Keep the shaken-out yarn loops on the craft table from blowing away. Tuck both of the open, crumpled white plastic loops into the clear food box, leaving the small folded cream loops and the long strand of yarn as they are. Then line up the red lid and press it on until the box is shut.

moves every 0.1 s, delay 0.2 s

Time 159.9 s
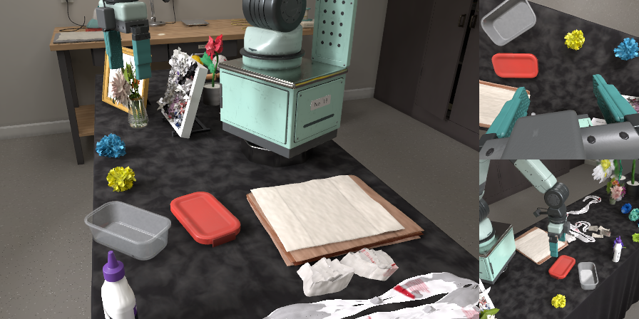C527 R448557454500600500432500573094e497447496

hold
R505503496500498500500
R513507491500496500500
R524514483500492500500
R533519476500489500500
R537522472500487500500
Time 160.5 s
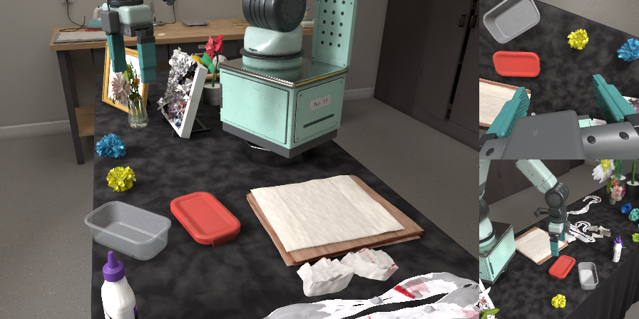C527 R452558452500600500429500571094e497447495

R541524469500486500500
R542524468500485500500
R541523470500485500500
R542524469500485500500
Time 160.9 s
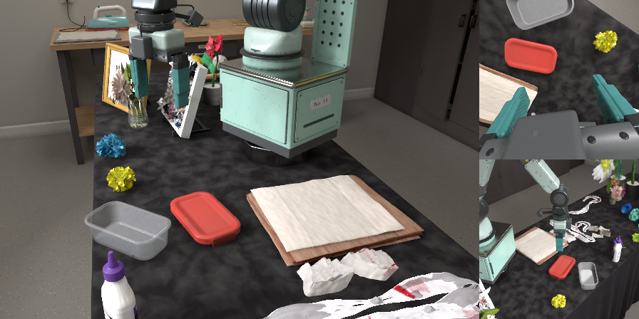C527 R467568440500600500417500556094e498449488

R542525469499485500500
R542524469499486499500
R542524469500486499500
R541523469500486500500
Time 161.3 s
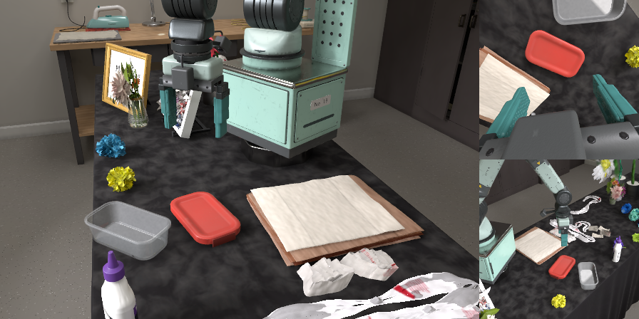C527 R485578427500600500407500537094e499454476

R542524469500485500500
R542524469499485500500
R542525469499486500500
R542525469499485500500
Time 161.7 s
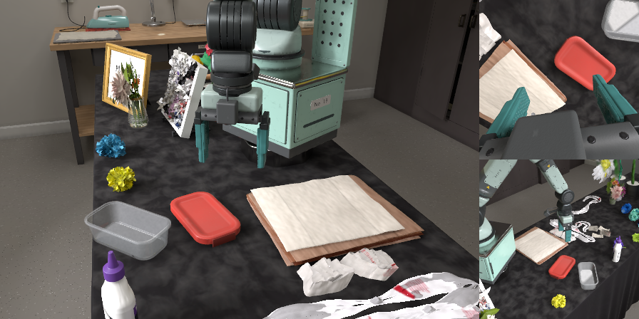C527 R501588415500600501402500517094e504461463

R541524469500485500500
R541524469500485500500
R542524469500486500500
R540524470499486500500
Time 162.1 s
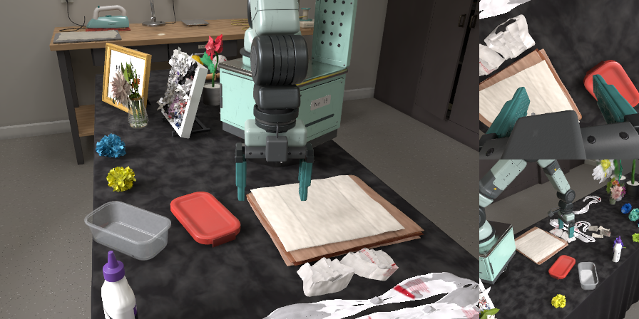C527 R517597403500600500400500499094e511471450

R539524471499486499500
R531521477500489500500
R522517484500492500500
R513511490499495500500
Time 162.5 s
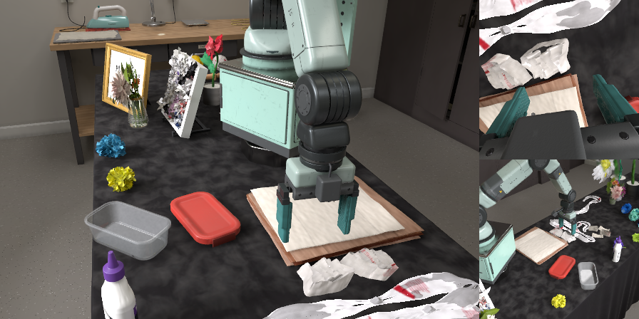C527 R535608390500600500403500477094e520484440

hold
hold
hold
hold
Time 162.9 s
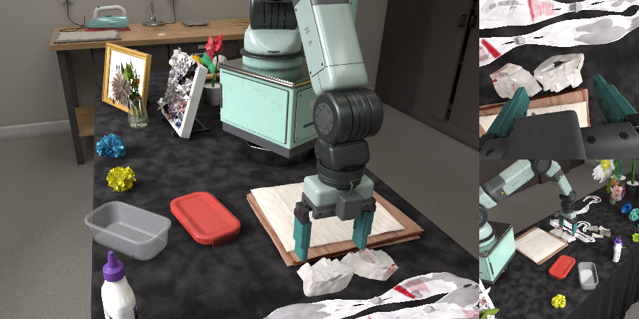C527 R540611386500600500404500471094e523491436

hold
R499503499500497500500
R497507498500494500500
R496512498500490500500
R495515498500488500500
R495520498500488500500
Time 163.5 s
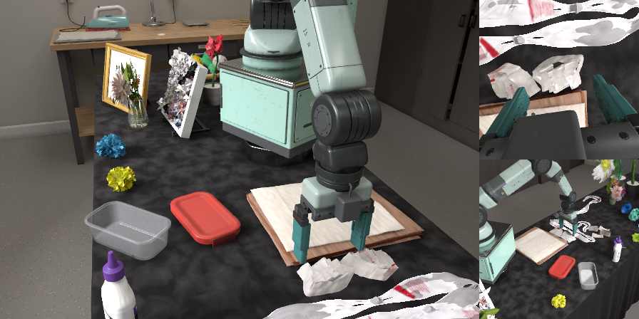C527 R539613386500600500405500467094e522491436

R496523497500491500500
R498523499500495500500
R499520500
R499515500
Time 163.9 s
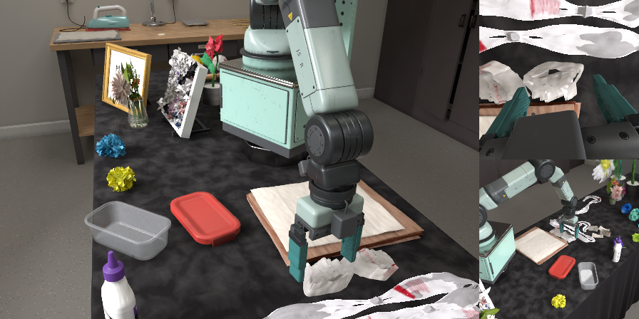C527 R537620385500600500412500453094e520498433

R500510500
R500505500
R500504500500500500460
R500503500500500500460
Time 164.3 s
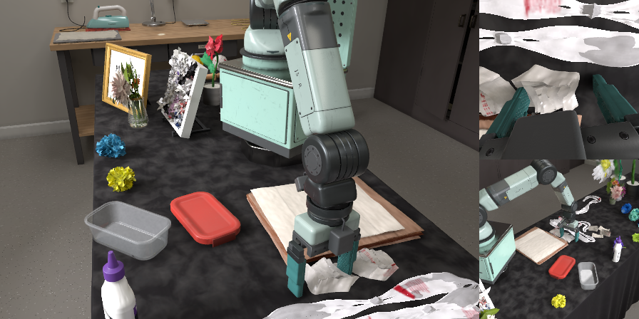C527 R537627385500600500413500451094e520503431

R499503500500500501460
R499503500499501501460
R499503500499501501460
R498503500500500501490
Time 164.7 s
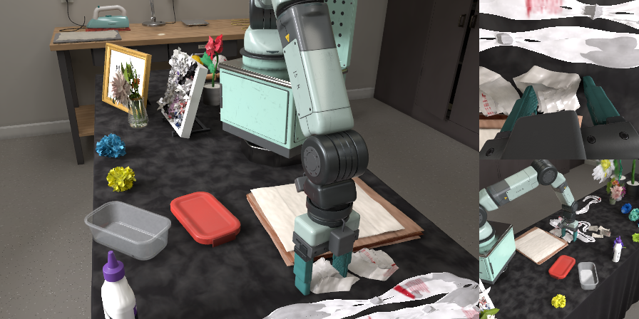C527 R537627385501600501413501451061e520503431

R498503500500500501490
R498503500499500501490
R500503501500500501490
R498503500500500501493
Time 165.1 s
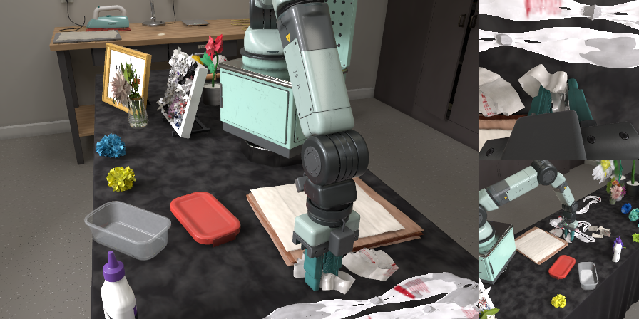C527 R537627385501600500413501452027e520503431

R498503500500500501494
R498503500499500500494
hold
hold
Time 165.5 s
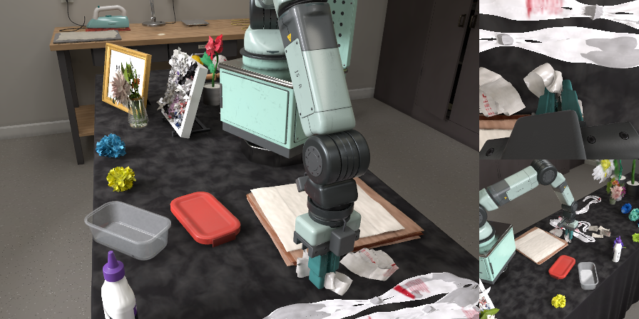C527 R537627385500600500412501452012e520503431

R499503501500500501500
hold
hold
hold
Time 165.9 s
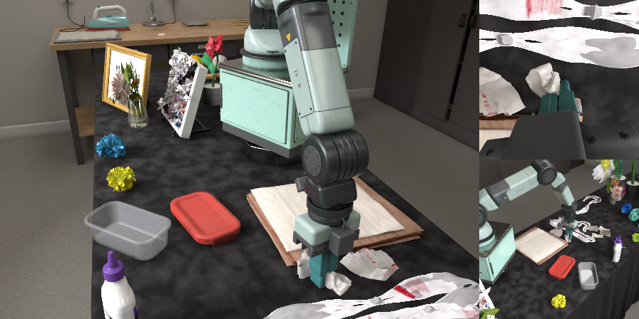C527 R537627385501600500412501452006e520503431

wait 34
R497493501500499500500
R496482501500497500500
R495465501500495500500
R495454502500494500500
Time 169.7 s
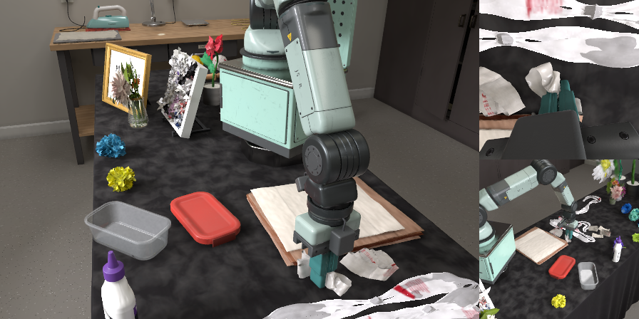C527 R537626385500600500413500451006e520502431

R494448502500494500500
R492447502500493500500
R485449505500492500500
R476454507501492500500
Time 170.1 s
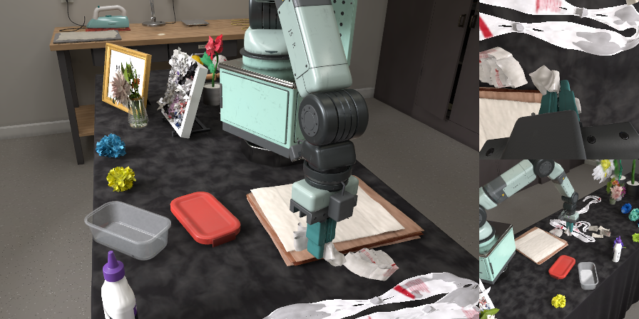C527 R535609386500600500417500445006e516490437

R464467511501492500500
R456480514500491500500
R450492516500492500500
R449497515500493500500
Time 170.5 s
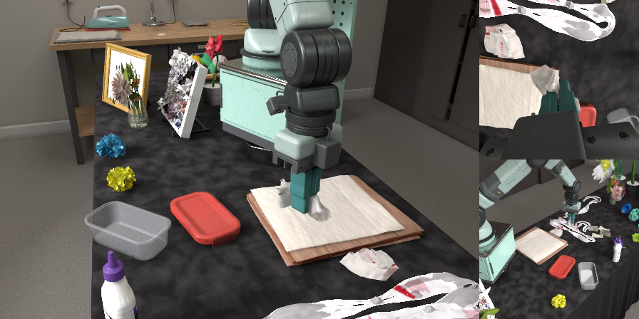C527 R528592388501600500423500437006e508477446

R447500516500493501500
R449500516500493501500
R448500516500493500500
R448500517501493500500
